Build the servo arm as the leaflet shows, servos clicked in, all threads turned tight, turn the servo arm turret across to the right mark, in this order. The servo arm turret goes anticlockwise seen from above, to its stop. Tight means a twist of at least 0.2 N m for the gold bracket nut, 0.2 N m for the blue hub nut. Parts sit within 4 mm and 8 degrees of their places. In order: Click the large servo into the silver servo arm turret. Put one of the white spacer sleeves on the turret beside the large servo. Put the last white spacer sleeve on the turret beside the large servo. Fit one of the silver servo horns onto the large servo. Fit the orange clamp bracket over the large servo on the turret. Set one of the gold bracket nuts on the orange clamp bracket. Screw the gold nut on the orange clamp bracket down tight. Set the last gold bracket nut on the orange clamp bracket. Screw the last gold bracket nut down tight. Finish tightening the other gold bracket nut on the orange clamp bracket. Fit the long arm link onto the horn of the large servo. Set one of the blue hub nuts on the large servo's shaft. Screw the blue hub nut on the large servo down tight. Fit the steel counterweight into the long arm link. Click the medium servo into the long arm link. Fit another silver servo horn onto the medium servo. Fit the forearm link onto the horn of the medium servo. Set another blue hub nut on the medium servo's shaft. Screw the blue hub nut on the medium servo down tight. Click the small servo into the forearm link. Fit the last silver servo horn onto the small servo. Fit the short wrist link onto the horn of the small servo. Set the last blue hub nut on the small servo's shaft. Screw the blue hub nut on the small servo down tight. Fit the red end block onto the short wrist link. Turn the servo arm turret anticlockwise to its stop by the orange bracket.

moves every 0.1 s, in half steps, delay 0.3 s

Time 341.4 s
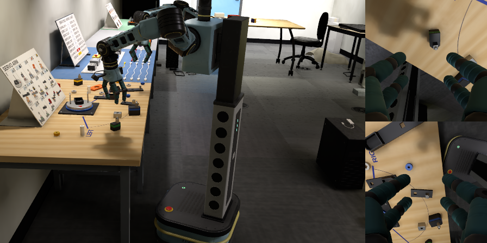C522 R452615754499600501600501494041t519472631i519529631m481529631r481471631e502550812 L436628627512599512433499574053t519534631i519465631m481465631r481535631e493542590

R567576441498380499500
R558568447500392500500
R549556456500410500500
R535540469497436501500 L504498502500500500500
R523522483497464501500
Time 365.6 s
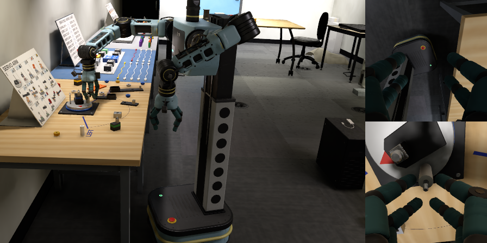C522 R395650699507600500514499599023t519480630i519520631m481512628r481487628e427573763 L491633574501598517400500506054t519535631i519465631m481465631r481535631e556541581

R502458501t500500501
R503448504
R503454504
R501470503
R501486503
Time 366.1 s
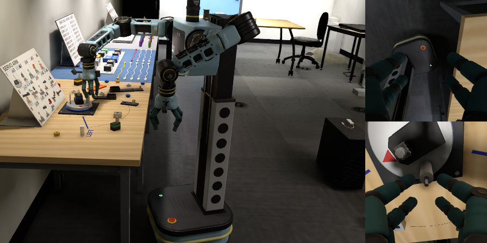C522 R395647698506600500514499599028t519478631i519522631m481521631r481479631e427571764 L491633574501598517400500506054t519535631i519465631m481465631r481535631e556541581

hold
hold
hold
R505498498498516499500t500499499i500501500m500502500r500498500
R510496494498534499500
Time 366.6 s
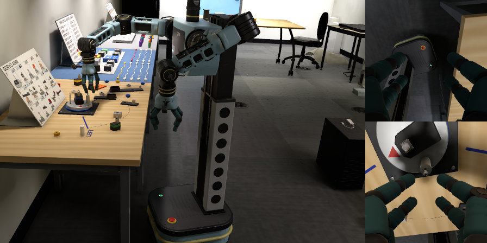C522 R395641698507600500514499599028t519478631i519522631m481522631r481479631e427569764 L491633574501598517400500506054t519535631i519465631m481465631r481535631e556541581

R518492487498558499500t500499500
R525490484499578497500
R530490478499594497500e500490500
R531490476498604499500e500488500
R532490474498604499500e500488500
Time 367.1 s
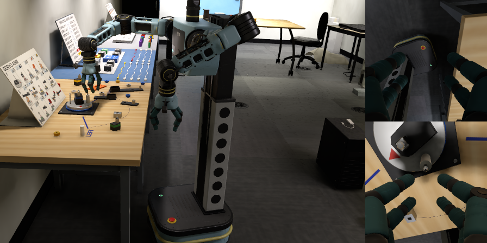C522 R396641697507600498529499596029t519477631i519523631m481523631r481477631e427569765 L491633574501598517400500506054t519535631i519465631m481465631r481535631e556541581

R530490478498600499500e502486501
R526492482498584499500e502488501
R521494486498566499500
R514494492498540499500
hold
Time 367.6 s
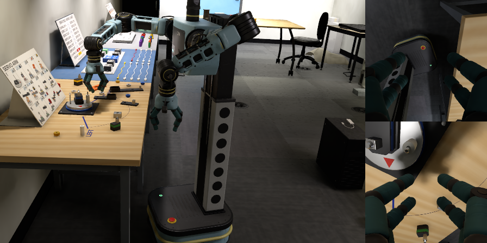C522 R402639692505600494584500555030t519477631i519523631m481523631r481477631e427566765 L492633574501598517400500506054t519535631i519465631m481465631r481535631e556541581

hold
hold
hold
B501501501
B505505509
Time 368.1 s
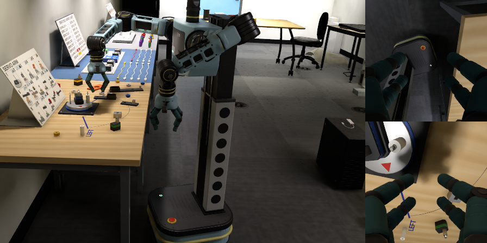C522 R405638690503600492596500528030t519477631i519523631m481523631r481477631e427565765 L491633574501598517400500506054t519535631i519465631m481465631r481535631e556542582

R501500503 B512513525
B520523542
B527531556
B532537565
B533539568
B532537566
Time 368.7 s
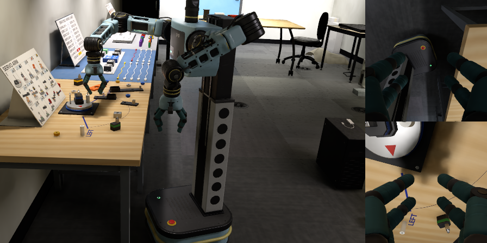C522 R403638677503600491594500534030t519477631i519523631m481523631r481477631e420565752 L497632567500599517400500500054t519535631i519465631m481465631r481535631e560542577

B528532559
B522526546
B515517529
B506507512
hold
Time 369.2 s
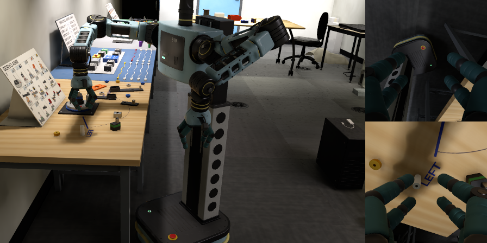C522 R402638628505600493585499553030t519477631i519523631m481523631r481477631e402565703 L517634540496598517402500479054t519535631i519465631m481465631r481535631e579542566

hold
hold
hold
hold
hold
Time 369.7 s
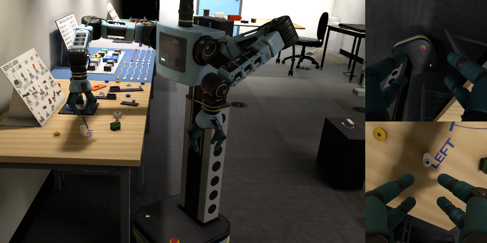C522 R404638614505600493581500559030t519477631i519523631m481523631r481477631e400565692 L526633534495599516404500472054t519535631i519465631m481465631r481535631e584542563

hold
R502502505
R504516502
R504532500500498500500
R507544499
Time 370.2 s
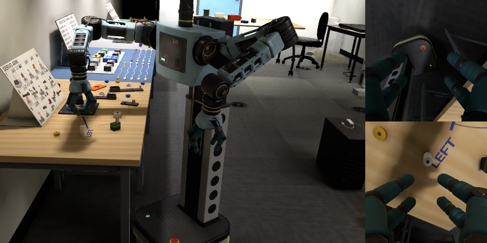C522 R404638613505600493581500559030t519477631i519523631m481523631r481477631e400565691 L526633534495598517404500472054t519535631i519465631m481465631r481535631e583542563

R506548501499498502500
R505536503499498502500
hold
hold
hold
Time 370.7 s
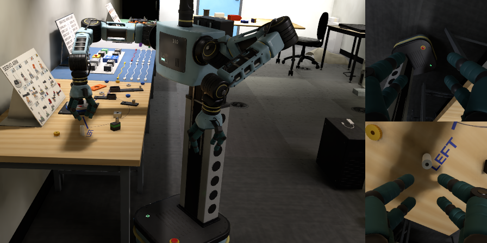C522 R405644613506600494580499560030t519477631i519523631m481523631r481477631e400568690 L526633534495598517404500472054t519535631i519465631m481465631r481535631e583542563

hold
R501512503
R500526504
R500538504
R499544506
R499542506
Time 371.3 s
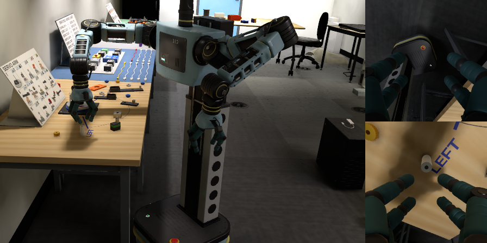C522 R405647613505600493580500561030t519477631i519523631m481523631r481477631e400569690 L526633534495598517404500472054t519535631i519465631m481465631r481535631e583542563

R499536506
R500524504
R501512503
hold
hold
